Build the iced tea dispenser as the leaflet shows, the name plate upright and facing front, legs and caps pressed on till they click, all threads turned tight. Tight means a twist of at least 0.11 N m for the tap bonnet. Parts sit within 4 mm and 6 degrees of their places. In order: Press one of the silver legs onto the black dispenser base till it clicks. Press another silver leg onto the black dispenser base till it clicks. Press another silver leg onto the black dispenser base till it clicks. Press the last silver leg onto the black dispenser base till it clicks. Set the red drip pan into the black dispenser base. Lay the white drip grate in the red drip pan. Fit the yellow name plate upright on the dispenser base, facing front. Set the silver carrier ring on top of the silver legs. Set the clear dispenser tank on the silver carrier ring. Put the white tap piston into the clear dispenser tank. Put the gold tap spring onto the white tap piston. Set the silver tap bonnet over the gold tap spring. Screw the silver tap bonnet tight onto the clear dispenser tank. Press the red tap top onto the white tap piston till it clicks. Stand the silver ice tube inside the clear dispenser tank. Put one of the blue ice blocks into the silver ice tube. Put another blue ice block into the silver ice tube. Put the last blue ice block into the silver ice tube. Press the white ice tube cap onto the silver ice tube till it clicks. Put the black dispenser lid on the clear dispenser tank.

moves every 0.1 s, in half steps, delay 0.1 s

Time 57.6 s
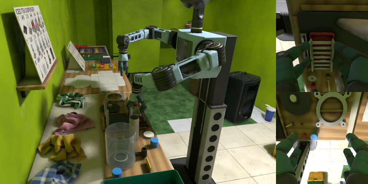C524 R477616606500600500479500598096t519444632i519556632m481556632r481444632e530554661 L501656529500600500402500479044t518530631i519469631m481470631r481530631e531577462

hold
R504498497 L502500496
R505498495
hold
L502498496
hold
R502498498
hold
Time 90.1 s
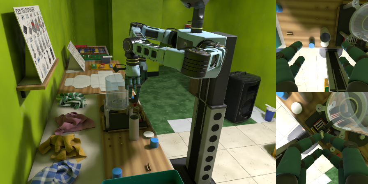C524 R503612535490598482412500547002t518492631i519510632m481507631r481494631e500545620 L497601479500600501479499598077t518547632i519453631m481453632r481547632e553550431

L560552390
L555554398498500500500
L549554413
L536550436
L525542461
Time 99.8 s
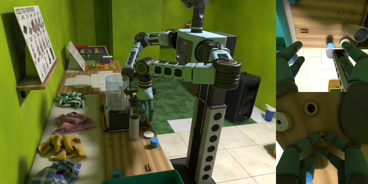C524 R484668583499599490401500514010t519488631i519514632m481507632r481493632e512566644 L509616454500600500479500598077t518547632i519453631m481453632r481547632e578557420

R557400463500514500500t500510496i500484493m500489494r500511494
R566388456500516500500
R573384451500516500500i500485494
R573382447500518500500e496462500
R570382438500518498500e484462480
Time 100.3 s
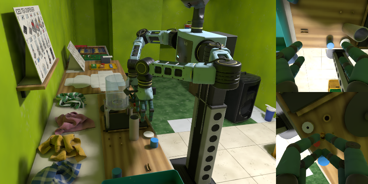C524 R493651577497599490403500522007t519490631i519513631m481505630r481494630e514560648 L509616454500600500479500598077t518547632i519453631m481453632r481547632e578557420

R563384429500518498500e470454464
R553388416500518498500
R538396404500518498500
R518408389500518498500
R501422379500516500500
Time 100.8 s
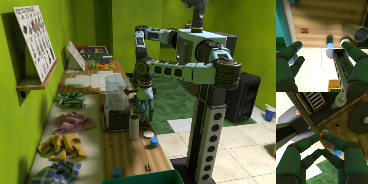C524 R506626562496599490406499535007t519490631i519513631m481505630r481494630e509552641 L509616454500600500479500598077t518547632i519453631m481453632r481547632e578557420

R487438377498516500500
R482454385498514500500
R487480412498512500500
R491504444498508500500
R497512473
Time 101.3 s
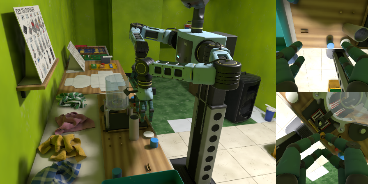C524 R504615540495600491410500544007t519490631i519513631m481505630r481494630e500547619 L509616454500600500479500598077t518547632i519453631m481453632r481547632e578557420

hold
R500504498
hold
hold
R502500502
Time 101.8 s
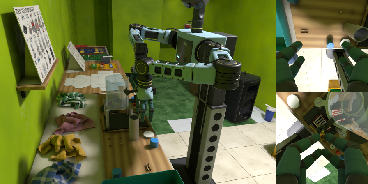C524 R503616535495599491412500547007t519490631i519513631m481505630r481494630e499548615 L509616454500600500479500598077t518547632i519453631m481453632r481547632e578557420

hold
hold
R501500504
R501500506
hold
hold
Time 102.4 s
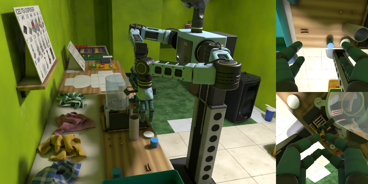C524 R503616535495599491412500547007t519490631i519513631m481505630r481494630e499548615 L509616454500600500479500598077t518547632i519453631m481453632r481547632e578557420

hold
hold
R504502500
R506506499
R506512499
R504518500
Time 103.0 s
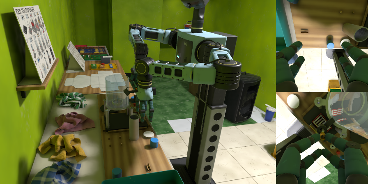C524 R503617535495599491412500547007t519490631i519513631m481505630r481494630e499548615 L509616454500600500479500598077t518547632i519453631m481453632r481547632e578557420

R504524502
R502526502
R502528502e499504496
R502528502e499504496
R502526502e499508496
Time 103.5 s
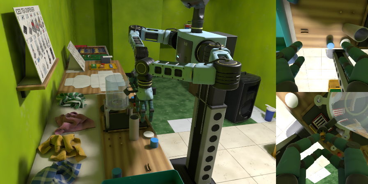C524 R504622535495599491412500547007t519490631i519513631m481505630r481494630e498550614 L509616454500600500479500598077t518547632i519453631m481453632r481547632e578557420

R502524502
R502518502
hold
Rt500508497i500484493
hold
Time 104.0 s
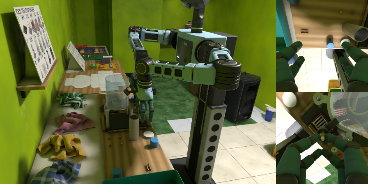C524 R504626535495599491412500547007t519490631i519513631m481505630r481494630e498551614 L509616454500600500479500598077t518547632i519453631m481453632r481547632e578557420

hold
R502498502t500504499i500492497m500495498r500505498
R502496502t500501500i500501500m500501500r500501500
Rt500498500i500503500m500502500r500498500
R502494502t500496499i500504500m500504500r500496500
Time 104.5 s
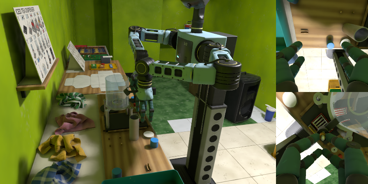C524 R504626535495599491412500547009t519489632i519515632m481507631r481493630e498551614 L509616454500600500479500598077t518547632i519453631m481453632r481547632e578557420

R502484502t500491499i500508499m500510500r500490500
R502466502i500506499m500510500r500490500
R501442504t500496500i500501500
R501428512498500502500t500496500i500502500m500508500r500492500
R500460536489496507500t500488500i500511500m500515500r500485500
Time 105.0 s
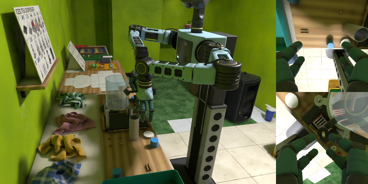C524 R504620535495599491412500547024t519480631i519521631m481517631r481483630e499549614 L509616454500600500479500598077t518547632i519453631m481453632r481547632e578557420

R499508560481492510500i500511500
R497560576474490513500m500509500r500491500
R498594580470488514500
R500612579468488514500
R501620575468488514500e565564609
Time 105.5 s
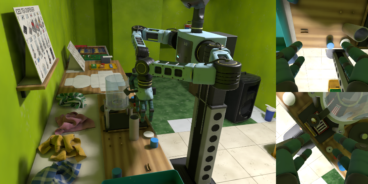C524 R502626546489596476409500542046t519469631i519531631m481531631r481469631e503552631 L509616454500600500479500598077t518547632i519453631m481453632r481547632e578557420

R501622575468488514500e572556600
R501620573468488512500e576552588
R501614571468488512500e576550574
R502604565470490510500e569546559
R503586555477492509500e555536543
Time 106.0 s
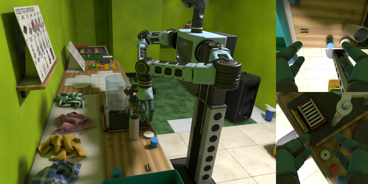C524 R502649560484587454406500534047t519469631i519531631m481531631r481469631e517564651 L509616454500600500479500598077t518547632i519453631m481453632r481547632e578557420

R503564543483494508500e543532527
R503538527e526520515
Re513510508
hold
hold
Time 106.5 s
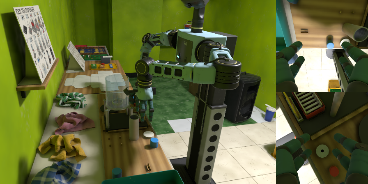C524 R502659566482582446405500531047t519469631i519531631m481531631r481469631e526570657 L509616454500600500479500598077t518547632i519453631m481453632r481547632e578557420

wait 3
R500500498
hold
R500500496
R500498498
hold
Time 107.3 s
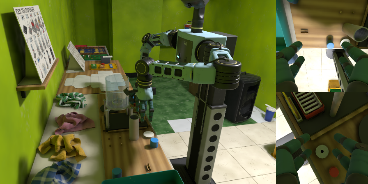C524 R502659566482582446405500531047t519469631i519531631m481531631r481469631e525570656 L509616454500600500479500598077t518547632i519453631m481453632r481547632e578557420

hold
hold
R504516502 L495492511500504500500t500496499i500506500m500503499r500496499
R503532504 L483484524500508500500
R503542504 L468472546500516500500t500496500m500504500r500496500
R502544502 L454462565500522500500t500494500i500506500m500505500r500495500e427484523
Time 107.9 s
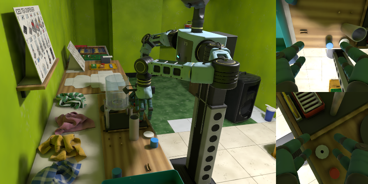C524 R502662566482582445405500531047t519469631i519531631m481531631r481469631e525571656 L508615456500600500481500598069t518543631i519457631m481455631r481544631e576556420

R502532502 L441452583500530500500i500505500m500505500r500494500
R502518500500498500500t500506500i500494500m500495500r500505500 L432446594500534500500t500495500i500505500m500505500
Rt500512500i500488500m500488500r500511500 L427440602500536500500t500495500i500505500m500505500r500495500
R502502502t500512500i500488500r500511500 L427438604500538502500t500495500i500505500m500505500r500495500
Rt500502500i500496500m500496500r500504500 L425438606500538502500t500495500i500505500m500505500r500495500
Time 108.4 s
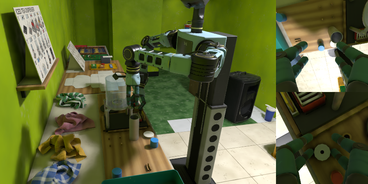C524 R502667566482582445405500530031t519477631i519524631m481525631r481475631e524574654 L495605473501600500502500600055t518535631i519464631m481462631r481537631e559553427

Rt500501499i500496498m500494498r500506498 L425438606500538502500t500495500i500505500m500505500r500495500
R502502500t500506497i500488495m500485495r500515495 L425438606500538502500t500495500i500505500m500505500r500495500
Rt500514495i500479491m500476491r500524491 L425440606502538502500t500495500i500505500m500505500r500495500
Rt500512495i500482492m500476490r500524491 L424442608502538502500t500495500i500505500m500505500r500495500
R502496500i500489495r500524491 L425450606500536502500t500495500i500505500m500505500r500495500
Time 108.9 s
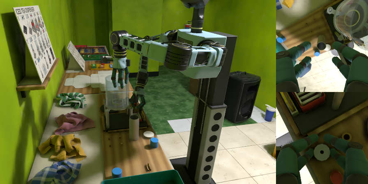C524 R502667566482582445405500530002t519488627i519507625m481523631r481477630e524574654 L479593494501600500528500596040t518528631i519471631m481469631r481530631e540548443

R502484500t500501499i500497499 L429472598500532502500t500495500i500505500m500505500r500495500
R502464500t500495502i500506503m500485495r500515495 L439498585500526502500t500495500i500505500m500505500r500495500
R500434498t500489504i500515506m500496499r500505499 L458522559500518502500t500495500i500505500m500505500r500495500
R497408496t500491504i500513505m500495499r500506499 L478536532t500495500i500505500m500505500r500495500
R487386490t500501500i500499500m500484495r500517495 L493530511t500495500i500505500m500505500r500495500
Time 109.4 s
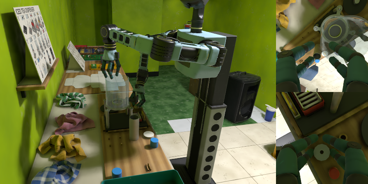C524 R501661566482582445405500530012t519483629i519512628m481523630r481476631e525572656 L467590511501600499546500589025t518520631i519478631m481476631r481523631e528545465

R478372485500502500500t500511496i500486494m500476491r500525491 L500520500t500495500i500505500m500505500r500495500
R468372482498508500500 L502514498t500495500i500505500m500505500r500495500
R462378479498514500500 L502516498t500495500i500505500m500505500r500495500
R452382478500524500500t500501500i500497499 L502520498t500495500i500505500m500505500r500495500
R441380473500534500500t500496501i500506502m500485495r500515495 L502520498t500495500i500505500m500505500r500495500
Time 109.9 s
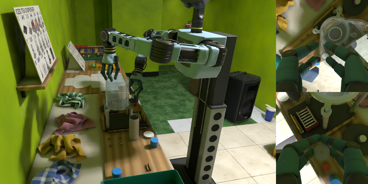C524 R496640564480582446406500534000t519490626i519503624m481523630r481477631e529562660 L466594512500600499547500588011t518513631i519485631m481482631r481516631e527548466

R433378470500540500500t500489504i500515506m500496499r500505499 L502520496t500495500i500505500m500505500r500495500
R429378467500542500500t500491503i500513505m500494499r500506499 L502518496t500495500i500505500m500505500r500495500
R428378465500544500500t500501500i500499500m500484495r500516495 Lt500496500i500505500m500505500r500495500
R432378463500544500500t500511495i500486493m500475490r500525490e447458455 Lt500499500i500499500m500503500r500495500
R441374456500544502500t500510496i500485493e444446447 Li500499500m500499500r500495500
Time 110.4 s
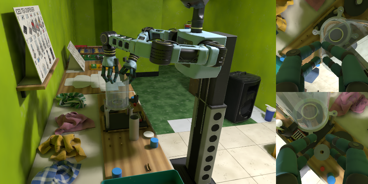C524 R481614558467582454419500559011t519484629i519512628m481523631r481476631e523557657 L466598512500600499547501588000t518506632i519491631m481489631r481509631e527549466

R456372450500544502500i500491496m500477491 Lt500495498i500507497m500507497r500495498e500498502
R481372441500544502500t500501500i500497499 Lt500489495i500517492m500517492r500487493
R510374433500544502500t500496502i500506502m500486495r500515495 Lt500484491i500525486m500525486r500480487
R545390427500544502500t500489504i500515505m500496499r500505499 Lt500483490i500525486m500525486r500480487
R576410423500544502500t500491503i500513505m500494499r500506499 Lr500481488
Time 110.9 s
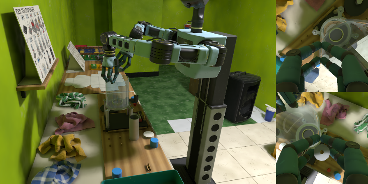C524 R475589548454582466440500580002t519488627i519506625m481523630r481476631e512545644 L466598512500600499547501588000t518505631i519492630m481490631r481503629e527549466

R598444421500544500500t500501499i500499500m500484495r500516495 Lr500483489
R606482422500544500500t500511495i500486493m500476490r500525490 Lt501484492m500524487r500489494
R597534433500542500500t500510496i500485493m500476491
R579578447500540500500t500505498i500491496
R553606466498532500500t500501500i500497499e476520398
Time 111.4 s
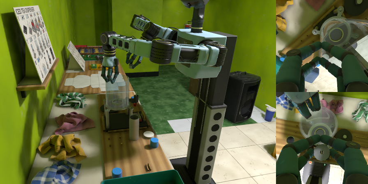C524 R491581535446582480464500593000t519490626i519504624m481522630r481477631e503533620 L466598512500600499547500588000t518505631i519492630m481491630r481500627e527548466

R533618480498522500500t500496502i500506503m500486495r500515495e481536423 Li500522487m500522488r500490495
R517620492498512500500t500489504i500515506m500496499r500505499 Lt500488494i500516492m500515493r500496499
R510616497t500491503i500513505m500495499r500506498 Lt500492497i500510496m500509496r500503502
R506596501t500501499i500499499m500484495r500516494 Lt500494497i500508497m500507497r500504502
R504574500t500511496i500486493m500476491r500525490
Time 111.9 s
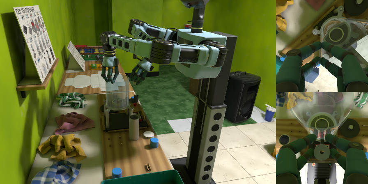C524 R498606530444582488479500598017t519481629i519515629m481524630r481476631e499539604 L466598512500600499547501588000t518506631i519492631m481491630r481501628e527548466

R504544502t500510496r500524491
R502522502t500505498i500492496 Lt500492497
Rt500501500i500497499
R502502500t500495502i500506503m500485495r500514495
Rt500489504i500515506m500495499r500504499
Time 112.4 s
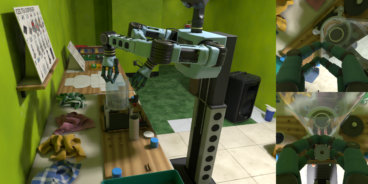C524 R498613530444582488479500598000t519490626i519504624m481523630r481477630e498544602 L466598512500600499547501588000t518506631i519492631m481491631r481501628e527548466

Rt500491503i500513505m500494499r500505499
Rt500501500i500499500m500484495r500516495
Rt500511496i500486494m500476491r500525491
Ri500485493
Rt500506498i500491496
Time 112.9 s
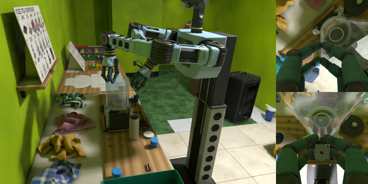C524 R498614530444582488479500598001t519489627i519506625m481523630r481477630e498545602 L466598512500600499547501588000t518506631i519492631m481491631r481501628e527549466

Rt500501500i500497499
Rt500497501i500503502m500482494r500518494
Rt500491503i500512505m500492498r500508498
R500502502t500488504i500517506m500498500r500502500
R500506502500500498500t500497500i500505501m500488496r500512496
R500510502t500508497i500489495m500478492r500522492
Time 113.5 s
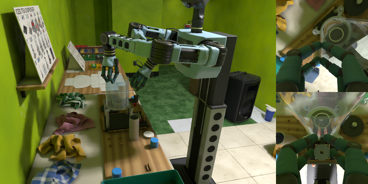C524 R498614530444582488479500598014t519482629i519513628m481523631r481476631e498545602 L466598512500600499547501588000t518506631i519492631m481491631r481501628e527549466

R500512500t500512495i500484492m500476490r500524490 Lt501492496i500509496
R502514500t500508497i500488495r500524491
R502514500t500503499i500496498m500477491
R502514500t500498501i500502501m500482493r500519493
R502514500t500492503i500511505m500492498r500509498
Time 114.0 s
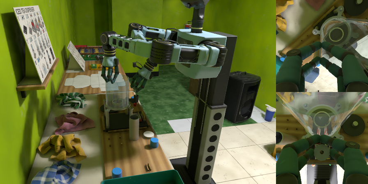C524 R498616530445582488479500598000t519490626i519503624m481522630r481477630e498546602 L466598512500600499547501588000t519506631i519492631m481491631r481501628e527549466

R502512502t500488504i500517506m500499500r500502500
R502512502t500497501i500506502m500488496r500512496
R502512502t500508497i500490495m500478492r500522492
R502514500t500511496i500484493m500476491r500524491
R502514500i500488495
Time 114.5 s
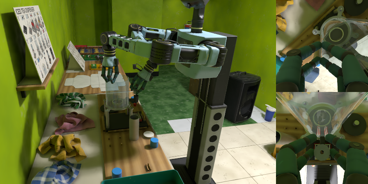C524 R498619530445582488479500598011t519485628i519512627m481523630r481477630e498547602 L466598512500600499547501588000t519506631i519492631m481491631r481501628e527549466

R502514500t500502499i500496498m500477491
R502498500t500498501i500502502m500482494r500519494 L502500500500500500500
Rt500492503i500512505m500492498r500509498
Rt500488504i500517506m500499500r500502500
hold
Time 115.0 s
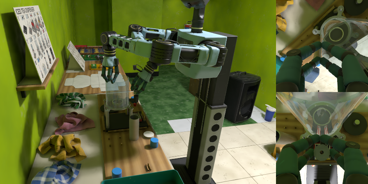C524 R498620530445582488479500598003t519487628i519506626m481522630r481476631e498548601 L466598511500600499547501588000t519506631i519492631m481491630r481502628e527549466

Rt500495501
hold
Rt500504499i500495499m500491498r500509498
Rt500511497i500485495m500481494r500519494
Rt500514495i500480491m500476490r500525490
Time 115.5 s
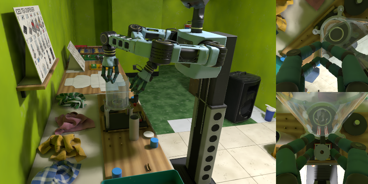C524 R498620530445582488479500598024t519479630i519519630m481524631r481476631e498548601 L466598511500600499548500588000t519506631i519492631m481492630r481502628e527548466

Rt500510496i500485493m500476491r500524490
Rt500504498i500493496m500477491
Rt500501500i500499500m500478492r500522491
Rt500494503i500508504m500488497r500513496
Rt500488504i500517506m500498499r500502499
Rt500493502i500510504m500492498r500508498
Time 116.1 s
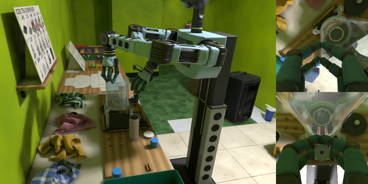C524 R498620530445582488479500598000t519489627i519505625m481523630r481477631e498548601 L466598511500600499548500588000t519506631i519492631m481492630r481502628e527548466

R500494502t500503498i500496498m500482494r500518494
R500484502t500511496i500485493m500476491r500524491
R502472502
R502466500t500504499i500492497
R502468500i500498500
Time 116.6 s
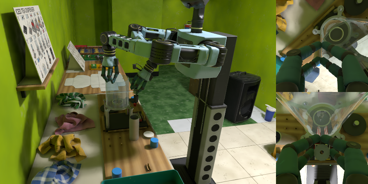C524 R498618530445582488479500598000t519490626i519504624m481522630r481477631e498547602 L466598511500600499548500588000t519506631i519492631m481492630r481502628e527548466

R502478500t500496502i500505503m500485495r500516495
Rt500490503i500514505m500495498r500506498
Ri500514505m500496499r500505499
Rt500500499i500501500m500485495r500515495
R502498500t500510496i500486494m500476491r500524491
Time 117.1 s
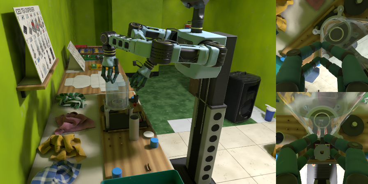C524 R498614530445582488479500598011t519484629i519511628m481523630r481476631e498545603 L466598511500600499548501588000t519506631i519492631m481492630r481502628e527548466

Ri500485493
Ri500490495
Rt500501500i500497499
Rt500497501i500504502m500484494r500517494
Rt500491503i500513505m500494498r500506498
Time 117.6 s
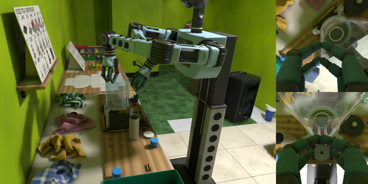C524 R498614530445582488479500598000t519490626i519504624m481522630r481477630e498545603 L466598511500600499548501588000t519506631i519492631m481492630r481502628e527548466

Rt500489504i500516506m500498500r500502500
Rt500498501i500503501m500487496r500513496
Rt500509497i500488495m500477492r500523492
Rt500511496i500484493m500476491r500524491
Ri500489495
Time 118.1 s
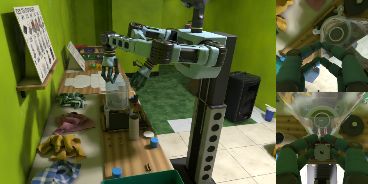C524 R498614530445582488479500598004t519488627i519508626m481522630r481477631e498545603 L466598511500600499548501588000t519506631i519492631m481492630r481502628e527548466

Rt500502499i500496498
Rt500496502i500505502m500485495r500516495
Rt500490503i500514505m500495498r500505498
Ri500514505m500496499r500505499
Rt500501500i500501500m500485495r500515495
Rt500510497i500486494m500476491r500524491
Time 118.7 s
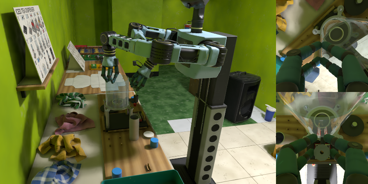C524 R498614530445582488479500598011t519484629i519511627m481523630r481476631e498545603 L466598511500600499548501588000t519506631i519492631m481492630r481502628e527548466

Rt500510496
Ri500491496
Rt500501499i500497499
Rt500496502i500505502m500485495r500516495
Rt500490504i500514505m500495499r500506499
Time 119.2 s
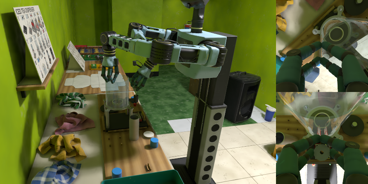C524 R498614530445582488479500598000t519490626i519503624m481522630r481477630e498545603 L466598511500600499548501588000t519506631i519492631m481492630r481502628e527548466

Ri500514505m500496499r500505499
Rt500500499i500501500m500485495r500515495
Rt500510496i500487494m500476491r500524491
hold
Rr500524491
